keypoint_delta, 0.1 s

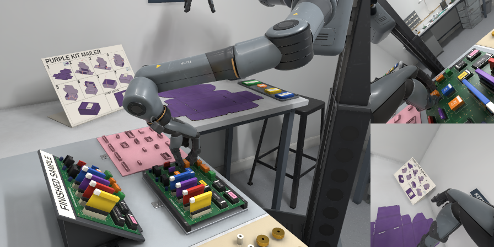R 64 103 1462, 0 100 0, -96 0 28, 96, tips 17 -13 122, 29 106 123, 6 107 125, -18 107 121. L 1 437 737, 3 100 2, -89 3 -46, 8, tips 17 -35 124, 25 -60 124, 6 -59 124, -14 -42 56. Base. Camera 1342, 0 41 91, 100 0 0

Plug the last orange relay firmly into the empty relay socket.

R500500500 L500502498507500506493500499t502487496i499507498m500506498r500501501 B500500500
